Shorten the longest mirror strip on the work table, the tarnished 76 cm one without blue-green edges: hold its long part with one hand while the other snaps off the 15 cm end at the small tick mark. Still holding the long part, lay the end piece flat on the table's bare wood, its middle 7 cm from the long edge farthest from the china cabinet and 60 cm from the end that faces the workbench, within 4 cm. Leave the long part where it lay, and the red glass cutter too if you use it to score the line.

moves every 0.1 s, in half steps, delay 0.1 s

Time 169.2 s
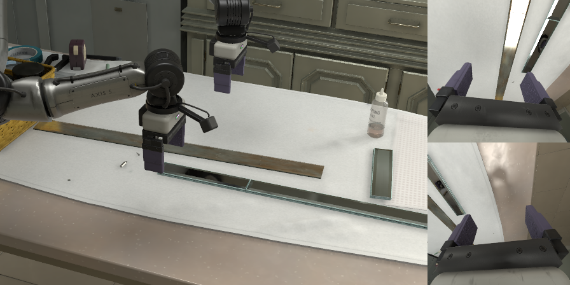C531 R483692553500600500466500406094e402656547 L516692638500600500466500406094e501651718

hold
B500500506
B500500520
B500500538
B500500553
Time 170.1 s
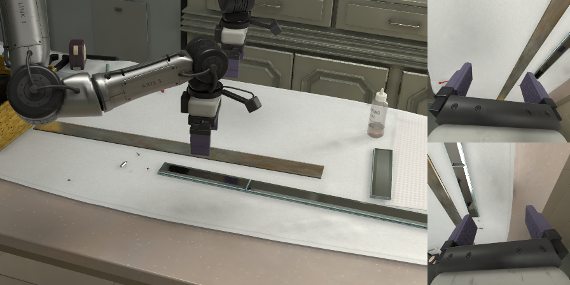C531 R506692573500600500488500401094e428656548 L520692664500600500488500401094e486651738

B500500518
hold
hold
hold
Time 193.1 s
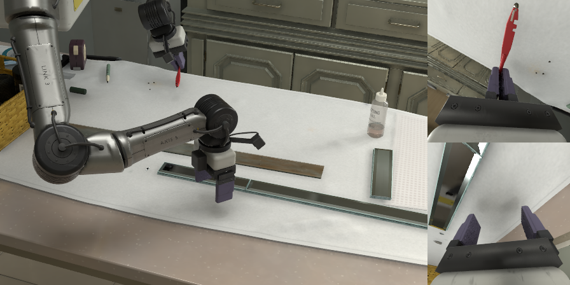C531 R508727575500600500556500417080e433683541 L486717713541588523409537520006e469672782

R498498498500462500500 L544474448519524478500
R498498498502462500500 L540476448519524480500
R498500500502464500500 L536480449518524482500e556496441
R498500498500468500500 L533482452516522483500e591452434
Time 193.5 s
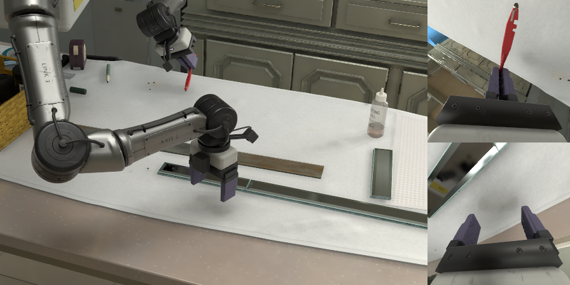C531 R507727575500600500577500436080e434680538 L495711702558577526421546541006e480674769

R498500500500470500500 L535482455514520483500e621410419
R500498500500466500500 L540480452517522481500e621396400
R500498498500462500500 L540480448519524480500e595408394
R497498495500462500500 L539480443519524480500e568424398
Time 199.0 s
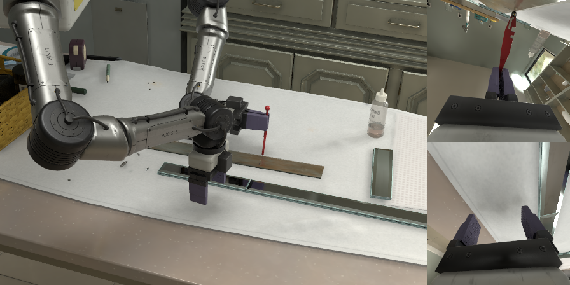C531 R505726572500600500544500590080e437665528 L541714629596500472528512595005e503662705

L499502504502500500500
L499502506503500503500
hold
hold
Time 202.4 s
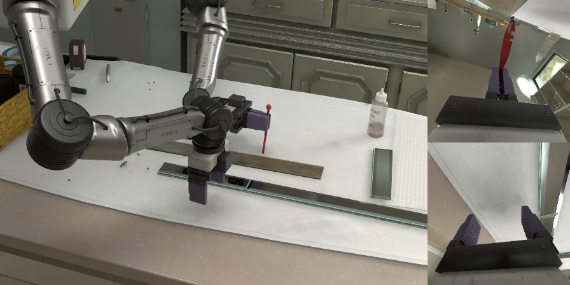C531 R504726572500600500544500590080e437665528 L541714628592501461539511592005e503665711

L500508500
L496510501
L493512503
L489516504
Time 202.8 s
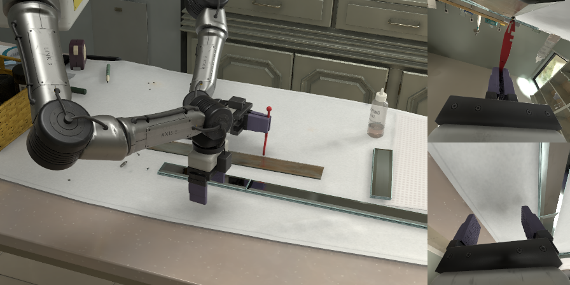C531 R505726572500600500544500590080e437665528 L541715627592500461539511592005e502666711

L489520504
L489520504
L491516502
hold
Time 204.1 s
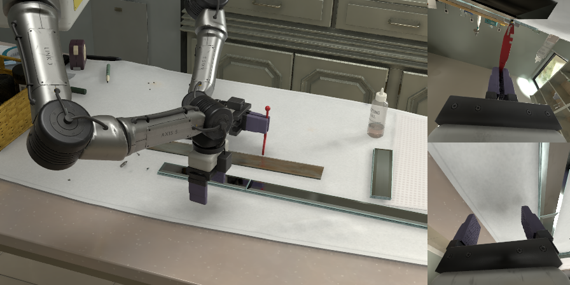C531 R505726572500600500544500590080e437665528 L541715628592500461539511592005e502666711

L502500502
L500502502
L496506501
L493510503
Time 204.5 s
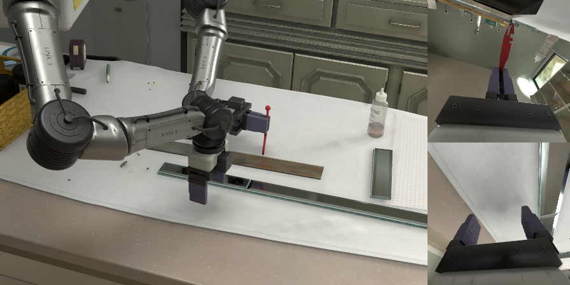C531 R505726572500600500544500590080e437665528 L541715628592501461539511592005e502666712

L493514505
L490518506
L488522506
L488524506
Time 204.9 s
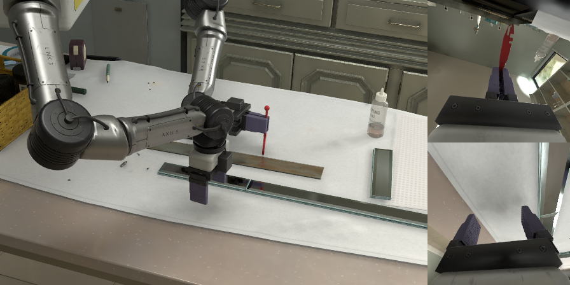C531 R505725572500600500544500590080e437665528 L540716629592498461539511591005e501668712

L488524506
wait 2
L489524504
L488524499
L487524495
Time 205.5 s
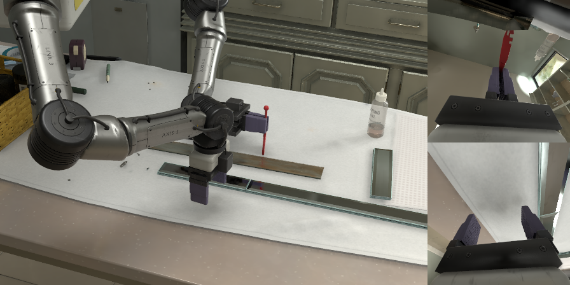C531 R505726572500600500544500590080e437665528 L540716629592497461539512591005e501668711

L486524491
L485524484
L484522480
L484522482
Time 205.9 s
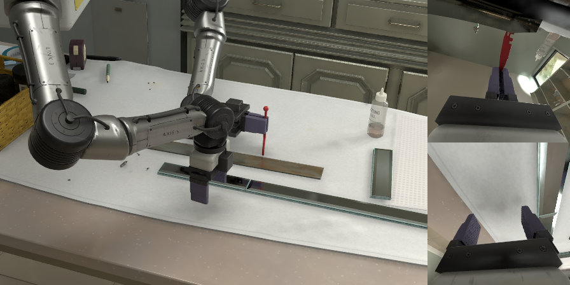C531 R505726572500600500543500590080e437665528 L540716627592497462538510592005e500668709

L483524484
L484524488
hold
hold
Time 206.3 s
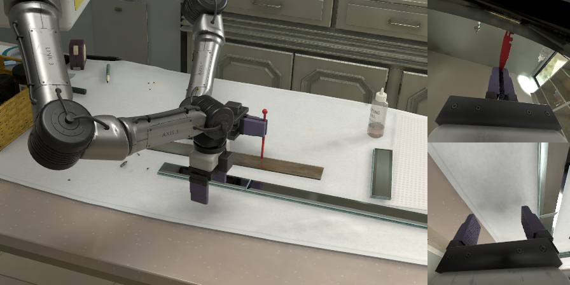C531 R505726572500600500544500590080e437665528 L539716624592497462538510592005e500669707

L488524499
hold
L486524497
L484522490
L483522486
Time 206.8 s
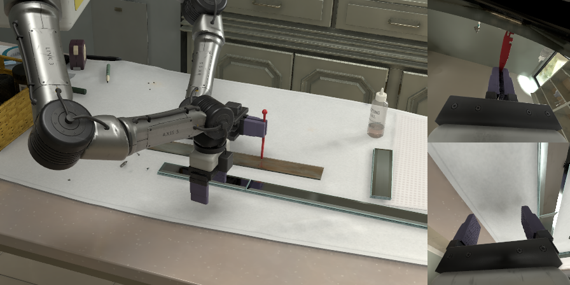C531 R505726572500600500544500590080e437665528 L539716623592497462538510592005e500669707

L483522484
L483522484
L483522484
L485522486
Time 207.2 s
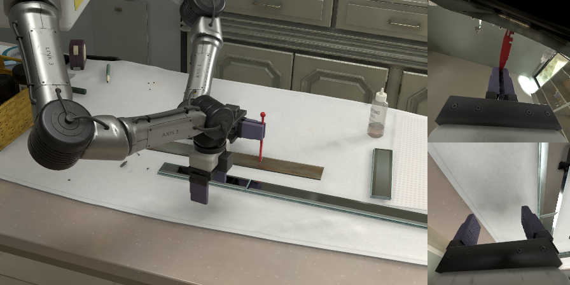C531 R505725572500600500544500590080e437665528 L537716620592497461539511592005e499670704

L485524486
L485524486
L484524488
L486522491
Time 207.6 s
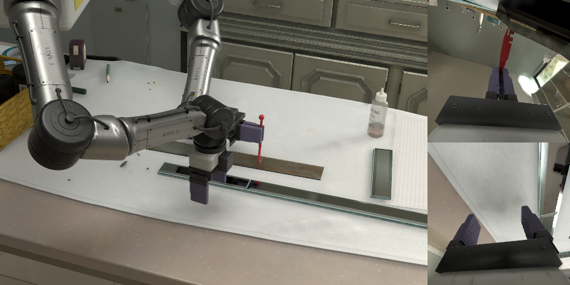C531 R505725572500600500544500590080e437665528 L536716616592497461539511592005e497671701

L487524493
L489524495
hold
hold
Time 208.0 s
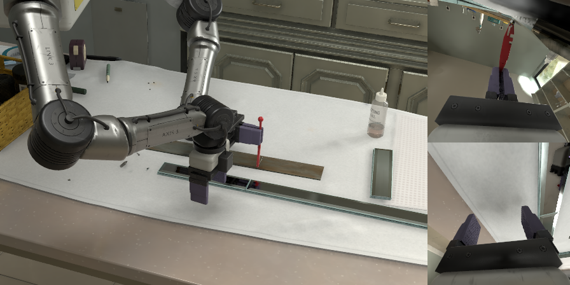C531 R505725572500600500544500590080e437665528 L536716615592498461539511591005e497671700

hold
hold
hold
R502500500502498500495 L495502503
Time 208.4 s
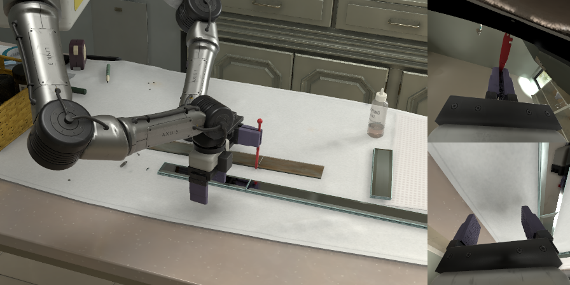C531 R505725572500600500544500590080e437665528 L535717615592499461539511592005e496671700

R508500500 L495492505505500507500
R517500498 L497484505507500516500
R523498497 L503476507509498523500
R534496495498498500500 L504476509512494529500
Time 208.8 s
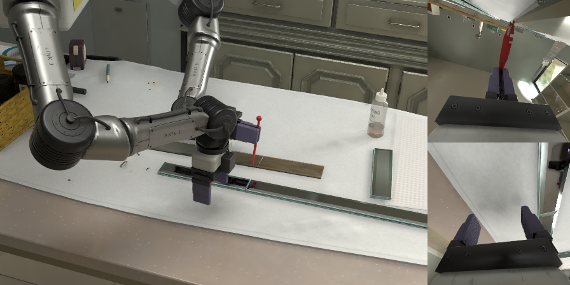C531 R508725571500600501543499590075e439666529 L534714616592511462537511592005e500668704

R540496495 L504480511512488536500
R542498495500498500500 L502484519513476542500
R542498497500496500500 L503488525512464546500e508486492
R542496497 L502492529510454547500
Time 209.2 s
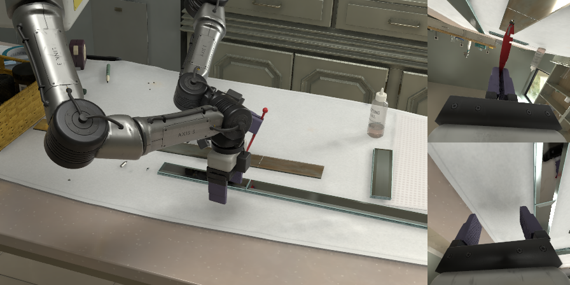C531 R517724571500600500541500591075e446667532 L535710620589540479518511598005e503663706

R543496499500498500500 L501494531505448550500
R543496501500498500500 L498498534500444553500
R540496503500498500500 L498500534496442554500
R542496503500496498500 L498502534490438553500
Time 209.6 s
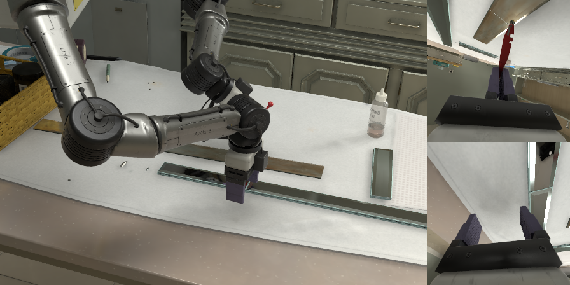C531 R524724571499600500539500592075e451668535 L535710626572568508480509598005e502664703

R542496503 L499504533482434551500
R541496507 L497506530477430546500
R541498509498498500500 L498506528474428541500
R541498511 L500506527470426534500
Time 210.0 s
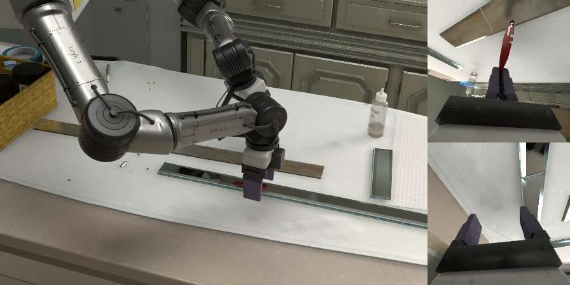C531 R534723572500600500537500593075e459668541 L535710633528593523428504570005e498669701

R540496513500496500500 L503506525467424527500
R540498515 L503508523467422521500
R539498517500498500500 L505508522468420515500
R537498517500498500500 L508508520476418507500
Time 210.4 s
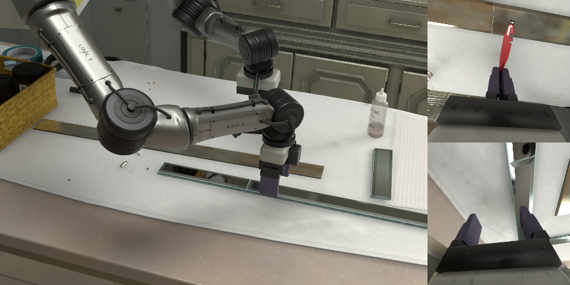C531 R542722575500600500536500593075e465668545 L535712638504599510403501525005e495675704

R539498519 L511508523483416502500
R536498520500498500500 L512510521492416500500
R536498524498496500500 L513512523498416500500
R533500526 L514512522500416498500
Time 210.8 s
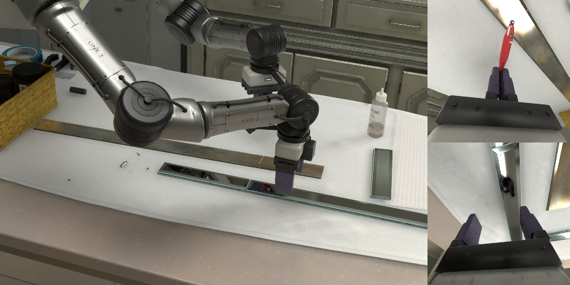C531 R550722579500600500534500594075e472667552 L537713642499600500407499464005e490681707

R533500528500498498500 L514514522500416498500
R530502529500498498500 L514514522500416500500
R530502529500496500500 L514516520500418500500
R528502531 L515518516500418500500e486510489
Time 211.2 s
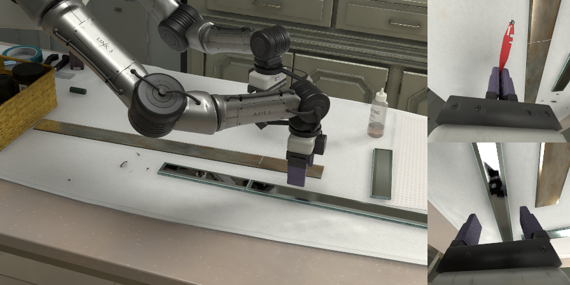C531 R557722585500600500532500595075e479666559 L540716647500600500445499416005e485686705

R527504533500498500500 L516520512500418500500
R525506534 L514522509500420500500
R521506535500498500500 L513524505500422498500
R519508535500496500500 L512526501502424498500
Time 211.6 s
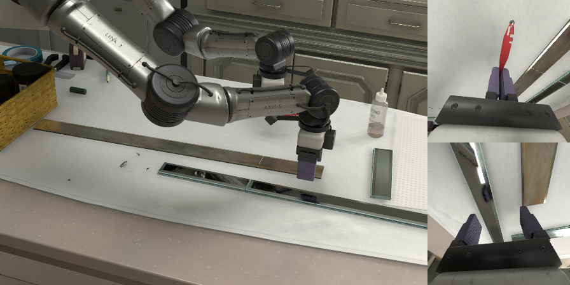C531 R563723593500600500530500595075e486665570 L544722650500600500509500400005e481688701

R519510535 L512526494500428500500
R518512537500498498500 L508526492500430500500
R516514538500498498500 L505524489500432500500
R510516537500498500500 L503524486500436500500
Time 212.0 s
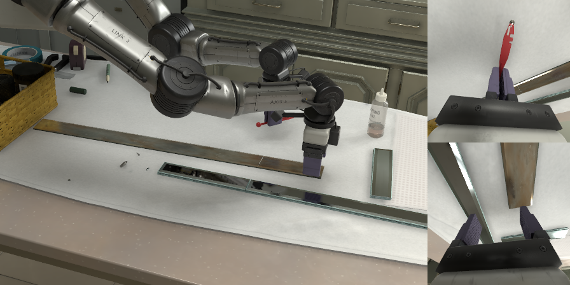C531 R567726601500600500528500596075e489665578 L546727648499600500558500419005e479688694

R509518535500498500500 L504524482500440498500
R507520532 L502522482500444498500e498494481
R506520528 L500520482500446500500e504492491
R503520523 L500518484500452500500e507492495
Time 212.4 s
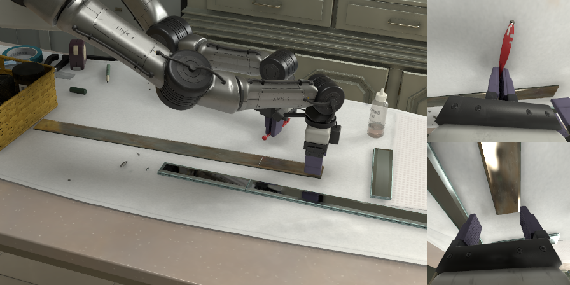C531 R568729607500600500528500596075e491665584 L546732645500600500584500446005e478687690

R500518516 L499514485500458500500e506494499
R499516512 L496512489500470500500e504496499
R498514508 L497508493500482500500
L499504496
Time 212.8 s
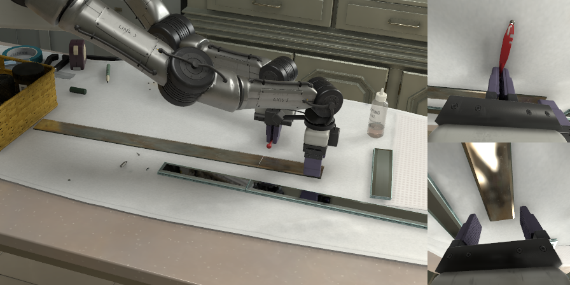C531 R568733610500600500527500596075e492665589 L546735642500600500596500470005e479685689

hold
L500500500500500500500
hold
R500502500500500500493
R500510500
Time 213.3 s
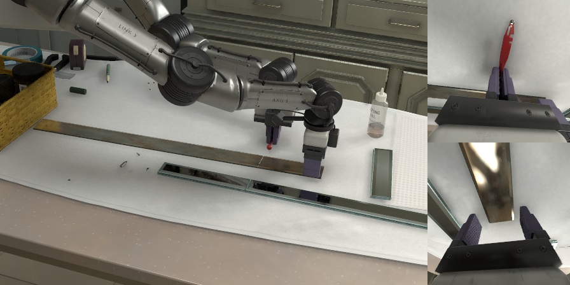C531 R568733611500600500527500596075e492665590 L546735642500600500596500472005e479685689

R502518502500500500489
R502518502
R500514502
hold
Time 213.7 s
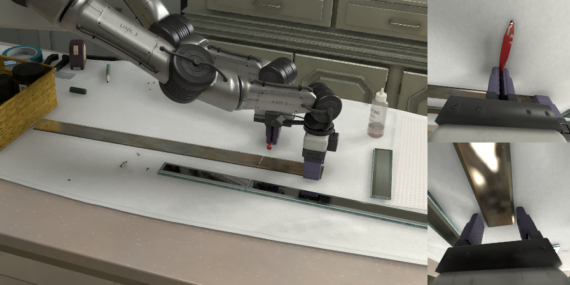C531 R568737611500600500527500596064e492665593 L546735642500600500596500472005e479685689

hold
hold
R500500498500500500460
R500500500500500500460
R500500500500500500460
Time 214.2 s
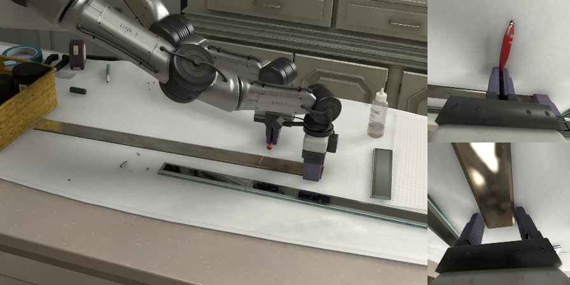C531 R568737611500600500527500596063e492666593 L546735642500600500596500472005e479685689

R500500500500500500460
R500500500500500500460
R500500500500500500490
R500500500500500500490
R500500500500500500490
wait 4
R500494500498500500500
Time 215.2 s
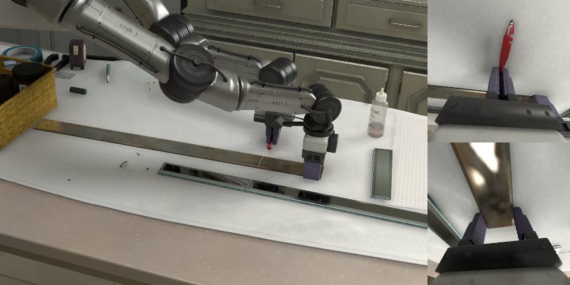C531 R568737611500600500527500596055e492666593 L546735642500600500596500472005e479685689

R500488500498500498500
R500480500
R502474498499500496500
R500474498
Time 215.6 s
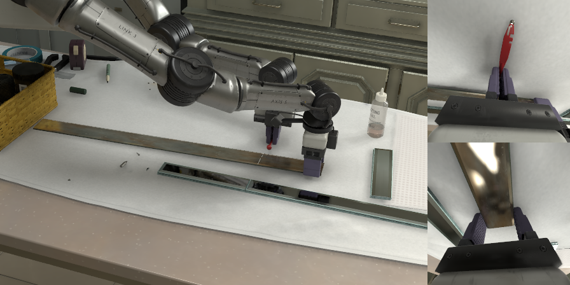C531 R568734611502600500527500596055e492666591 L546735642500600500596500472005e479685689

R500478500498500498500
R500488500
hold
hold
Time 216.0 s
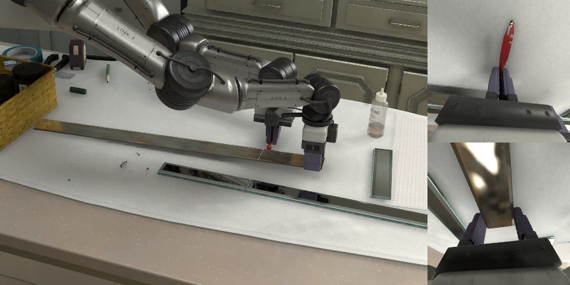C531 R568731611503600499528500596055e491666587 L546735642500600500596500472005e479685689

L500504492
L496506483
L494506474e504492491
L492504470e510490492
L493502468e507488487
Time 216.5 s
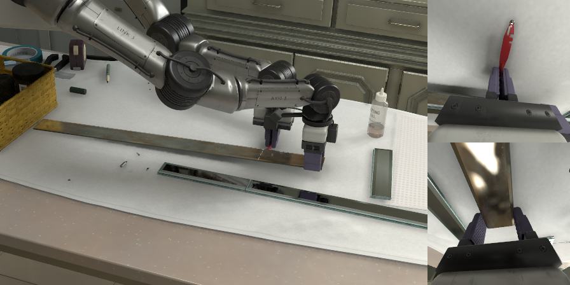C531 R568731611503600499528500596055e491666587 L545736639500600500596500472005e479684687

L491500467e502488482
L492500474e501488486
L496500483e504490493
L498502489e506494499
